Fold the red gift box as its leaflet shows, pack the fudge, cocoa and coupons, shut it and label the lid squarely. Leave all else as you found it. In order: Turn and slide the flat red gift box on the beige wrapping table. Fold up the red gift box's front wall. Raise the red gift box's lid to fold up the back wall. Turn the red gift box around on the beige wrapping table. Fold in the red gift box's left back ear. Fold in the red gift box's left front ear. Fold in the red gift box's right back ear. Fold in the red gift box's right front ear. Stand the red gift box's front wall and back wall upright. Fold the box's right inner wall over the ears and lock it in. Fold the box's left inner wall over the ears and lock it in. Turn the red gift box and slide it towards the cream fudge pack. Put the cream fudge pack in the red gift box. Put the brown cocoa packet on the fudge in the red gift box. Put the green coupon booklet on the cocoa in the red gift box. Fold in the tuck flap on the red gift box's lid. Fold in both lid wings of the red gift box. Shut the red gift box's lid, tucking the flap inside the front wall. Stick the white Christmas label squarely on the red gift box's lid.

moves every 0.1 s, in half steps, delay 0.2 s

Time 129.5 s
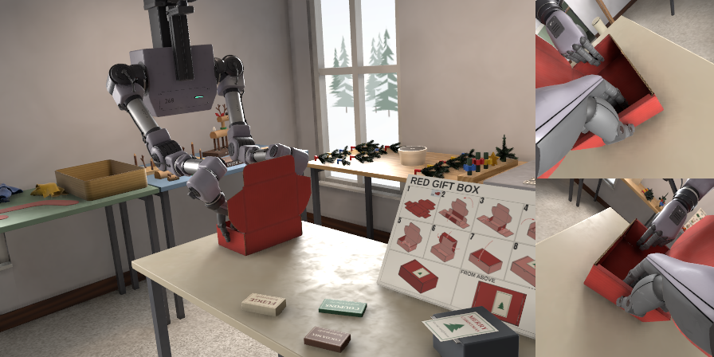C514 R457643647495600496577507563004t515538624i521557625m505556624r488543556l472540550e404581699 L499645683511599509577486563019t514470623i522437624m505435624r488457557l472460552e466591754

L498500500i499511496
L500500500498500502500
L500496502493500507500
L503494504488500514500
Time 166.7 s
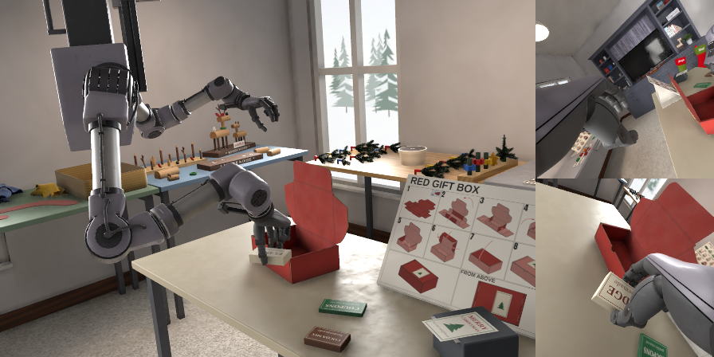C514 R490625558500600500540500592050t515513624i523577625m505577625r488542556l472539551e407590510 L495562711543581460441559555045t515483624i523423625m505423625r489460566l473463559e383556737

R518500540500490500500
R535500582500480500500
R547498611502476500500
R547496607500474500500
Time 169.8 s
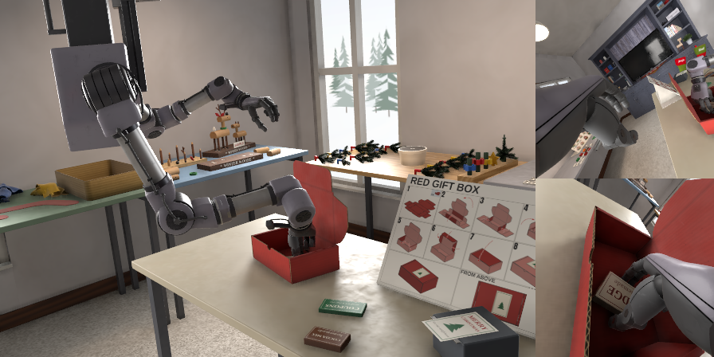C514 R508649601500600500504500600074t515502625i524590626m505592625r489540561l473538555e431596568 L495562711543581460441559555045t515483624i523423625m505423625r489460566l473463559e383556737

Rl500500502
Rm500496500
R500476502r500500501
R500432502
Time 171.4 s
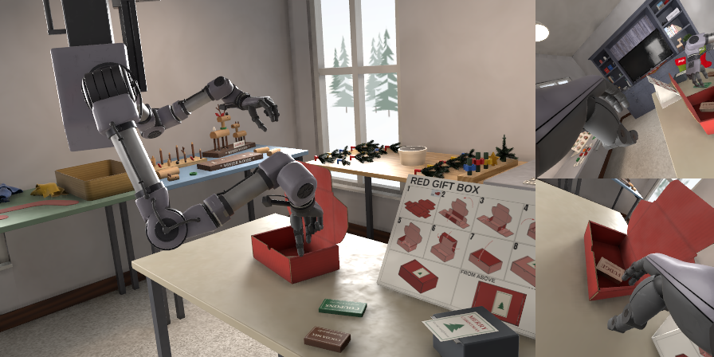C514 R512625565500600500522500598074t515502625i525591626m505591625r489540566l473537559e432593526 L495562711543581460441559555045t515483624i523423625m505423625r489460566l473463559e383556737

R512502393500514500500
R512502393500514500500
R512500391500516500500
R512500391500516500500
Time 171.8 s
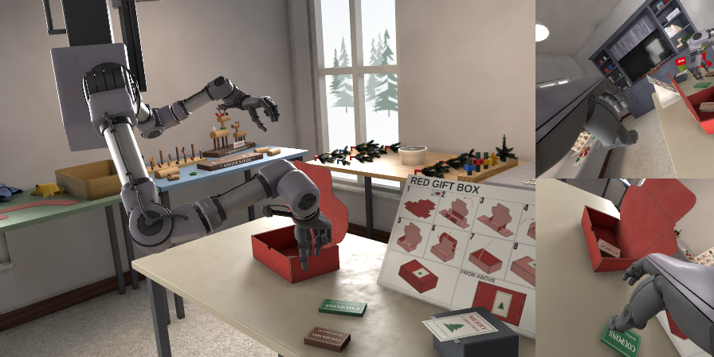C514 R514625542500600500532500595074t515502625i525591626m505591625r489540566l473537559e430581503 L495562711543581460441559555045t515483624i523423625m505423625r489460566l473463559e383556737

R512500391500516500500
R512500391500516498500
R512500391500516498500
R512500393500514500500
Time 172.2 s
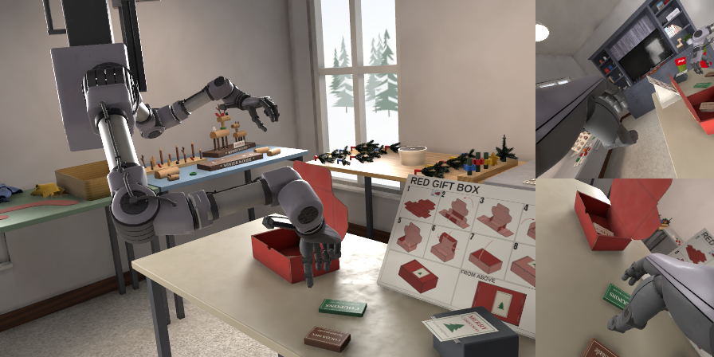C514 R517625519499600500543500590074t515502625i525591626m505591625r489540566l473537559e428568488 L495562711543581460441559555045t515483624i523423625m505423625r489460566l473463559e383556737

R509500420500510500500
R505500459
hold
hold
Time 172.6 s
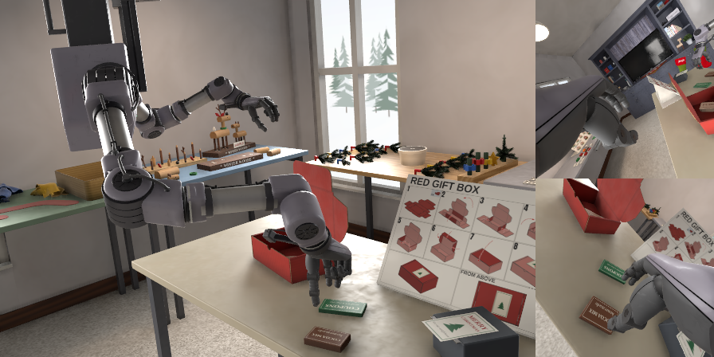C514 R519625499500600500551500586074t515502625i525591626m505591625r489540566l473537559e430560483 L495562711543581460441559555045t515483624i523423625m505423625r489460566l473463559e383556737

hold
hold
hold
hold
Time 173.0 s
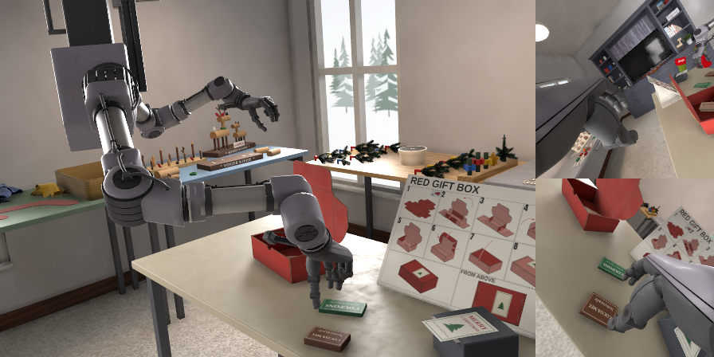C514 R518625499500600500551500586074t515502625i525591626m505591625r489540566l473537559e430561483 L495562711543581460441559555045t515483624i523423625m505423625r489460566l473463559e383556737

hold
R496542501
R494582501
R495600505
R498588502
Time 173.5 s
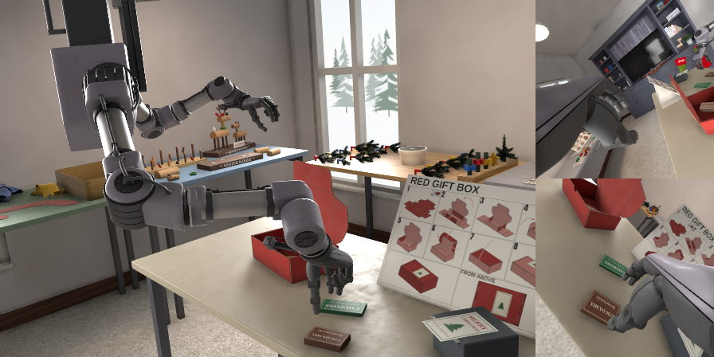C514 R518631499500600500551500586074t515502625i525591626m505591625r489540566l473537559e430563485 L495562710543581460441559555045t515483624i523423625m505423625r489460566l473463559e383556737

R500568500
R500548500
R500526500
hold
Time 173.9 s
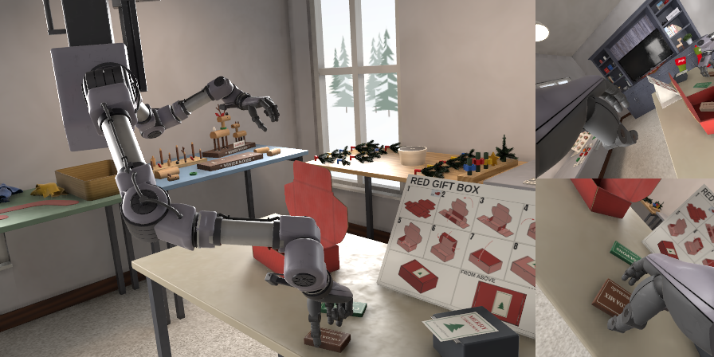C514 R517649500500600500551500586074t515502625i525591626m505591625r489540566l473537559e434574497 L495562711543581460441559555045t515483624i523423625m505423625r489460566l473463559e383556737

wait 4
R500500498
hold
R500498498
hold
hold
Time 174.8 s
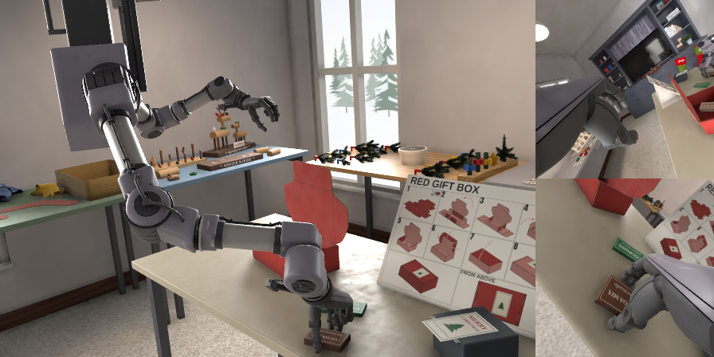C514 R517650500500600500551500586074t515502625i525591626m505591625r489540566l473537559e435575497 L495562711543581460441559555045t515483624i523423625m505423625r489460566l473463559e383556737

hold
Rt500502500i500497500m500496500
Rt500503500i500495500m500495500
Rt500503500m500495500
Rt500503500i500495500m500495500
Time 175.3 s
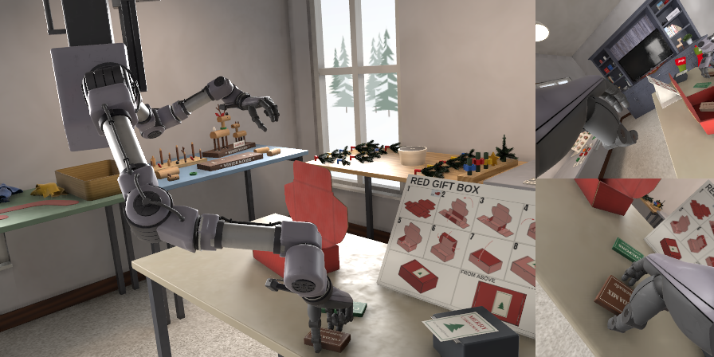C514 R517650499500600500551500586071t515503625i524590625m505589625r489540566l473537559e434574497 L495562711543581460441559555045t515483624i523423625m505423625r489460566l473463559e383556737

Rt500503500i500495500m500495500
Rt500503500i500495500m500495500
Rt500503500i500495500m500495500
Rt500504500i500495500m500495500
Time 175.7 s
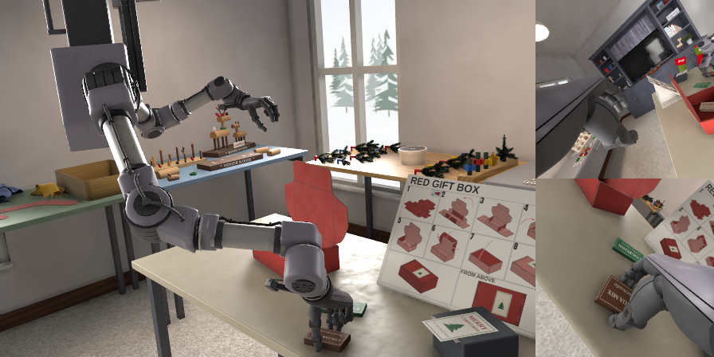C514 R517650499500600500551500586060t515507625i524583625m505582625r489540566l473537559e434574497 L495562711543581460441559555045t515483624i523423625m505423625r489460566l473463559e383556737

Ri500495500m500495500
Rt500504500i500495500m500495500
Rt500499500i500495500m500501500
Rt500503500i500499500m500499500
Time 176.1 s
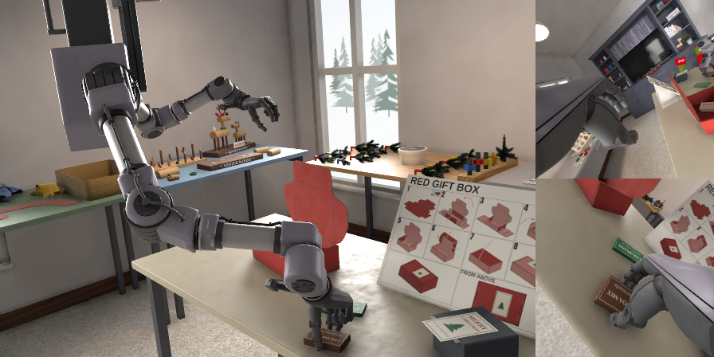C514 R517650499500600500551500586053t515510625i523577626m505577625r489540566l473537559e434574497 L495562711543581460441559555045t515483624i523423625m505423625r489460566l473463559e383556737

Rt501509499i500498499m500497499r500501498l500501499
Rt501514499i500496499m500494499r500500497l500500497
Rt501512499r500500497
Rt500512499i499493499m500492498r500500497l500500498
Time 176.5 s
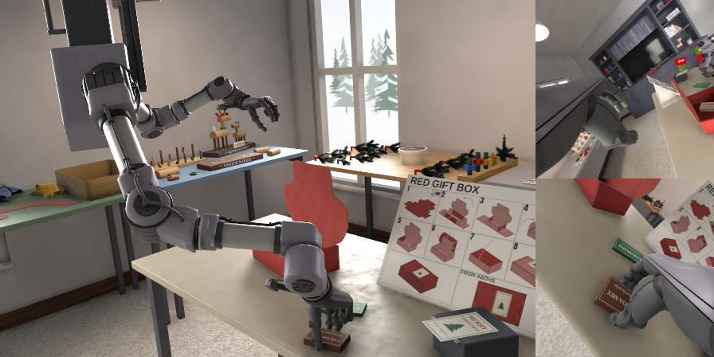C514 R517650499500600500551500586051t515511624i523577625m505577625r489540564l473538558e434574497 L495562711543581460441559555045t515483624i523423625m505423625r489460566l473463559e383556737

Rr500500497l500500498
Rr500500497l500500498
R500486500
R502464500t501512499m500493499r500501497l500501498
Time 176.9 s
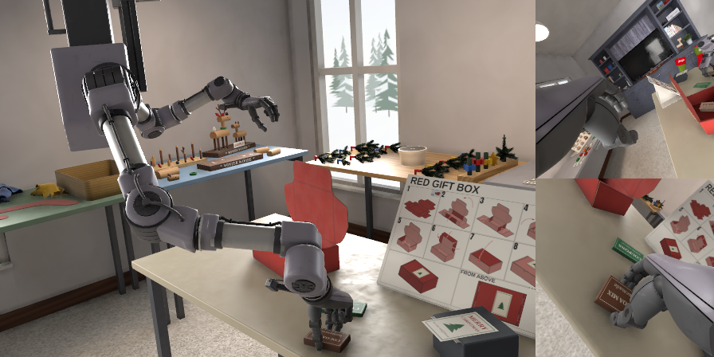C514 R517650499500600500551500586050t515511624i523576625m505576625r489540561l473538555e434574497 L495562711543581460441559555045t515483624i523423625m505423625r489460566l473463559e383556737

R502440498
R502422498500502500500
R500414498r500501498l500501498
R498414500
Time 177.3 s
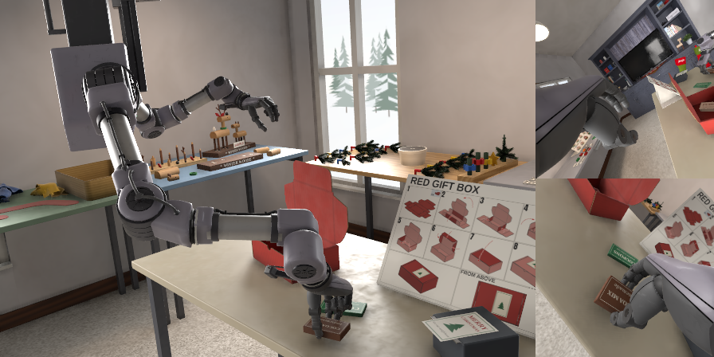C514 R518638499500600500552500586050t515511624i523576625m505576626r488541558l473538553e431569490 L495562711543581460441559555045t515483624i523423625m505423625r489460566l473463559e383556737

R500432502
R500466502
hold
hold
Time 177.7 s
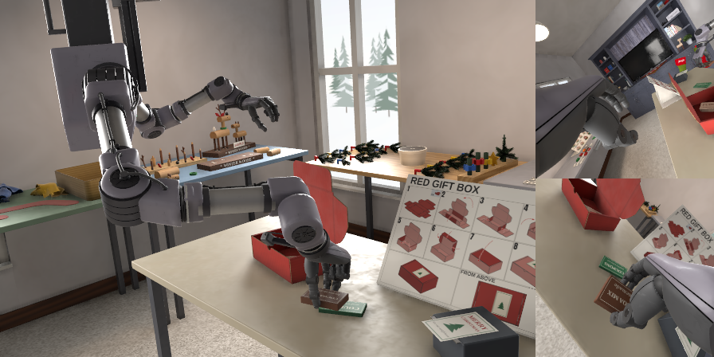C514 R518624499500600500552500585050t515511624i523576625m505576626r488542556l472539551e429559482 L495562711543581460441559555045t515483624i523423625m505423625r489460566l473463559e383556737

hold
R496500543500492500500
R490500590500486500500
R488502617500484500500
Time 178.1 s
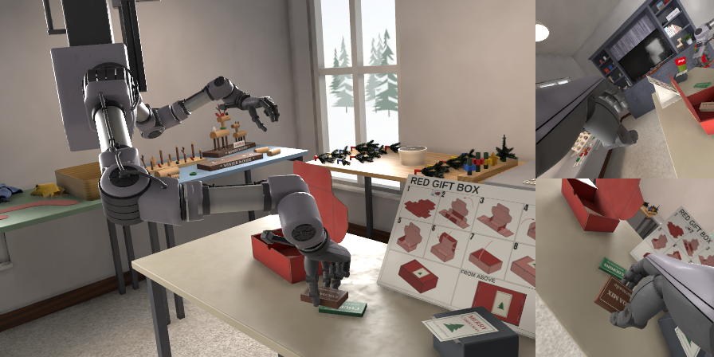C514 R517625502500600500550500587050t515511624i523576625m505576626r488542556l472539551e428561483 L495562710543581460441559555045t515483624i523423625m505423625r489460566l473463559e383556737

R489502612500484500500
R491500610500484500500
R491498610502484500500
R487500615502484500500
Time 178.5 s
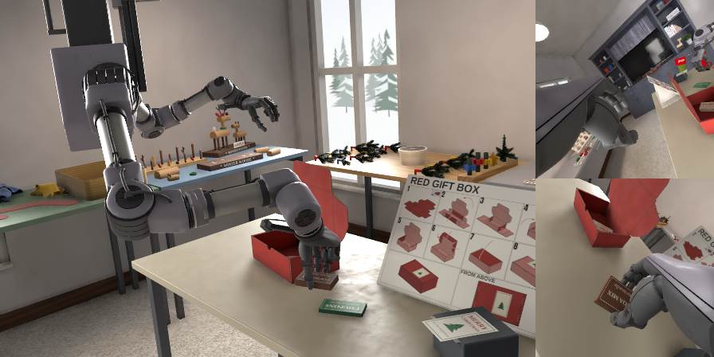C514 R515625526500600500540500592050t515511624i523576625m505576626r488542556l472539551e428573493 L495562711543581460441559555045t515483624i523423625m505423625r489460566l473463559e383556737

R489500611500484500500
R489500612500484502500
R491500610500484502500
R489498612500484500500
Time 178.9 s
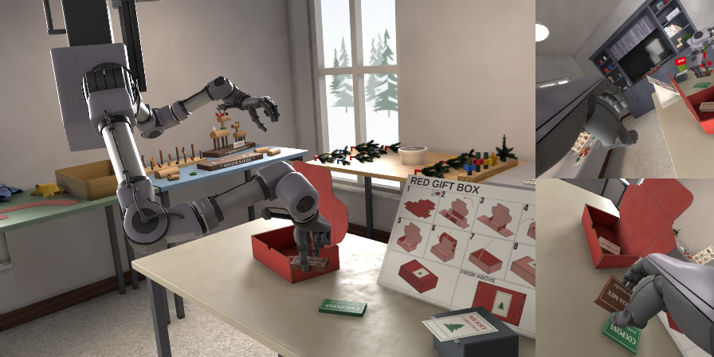C514 R513625547500600500530500595050t515511624i523576625m505576626r488542556l472539551e429584507 L495562711543581460441559555045t515483624i523423625m505423625r489460566l473463559e383556737

R489500611500484500500
R487500613500484500500
R489500611500484500500
R489500612500484500500
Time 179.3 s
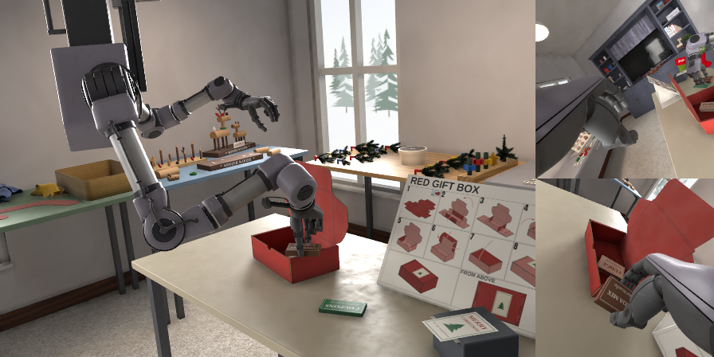C514 R510625574500600500517500599050t515511624i523576625m505576626r488542556l472539551e432596540 L495562711543581460441559555045t515483624i523423625m505423625r489460566l473463559e383556737

R488502609500484500500
R490514592500486500500
R493532570500490500500
R495558539
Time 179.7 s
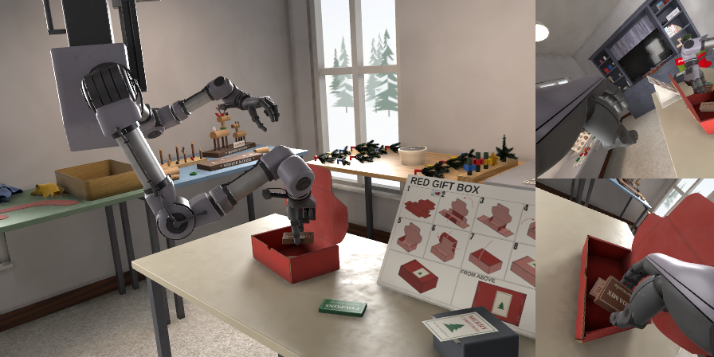C514 R508626596500600500506500600050t515511624i523576625m505576626r488542556l472539551e433596565 L495562711543581460441559555045t515483624i523423625m505423625r489460566l473463559e383556737

R498574514
R498572500
R500552498
R502530500
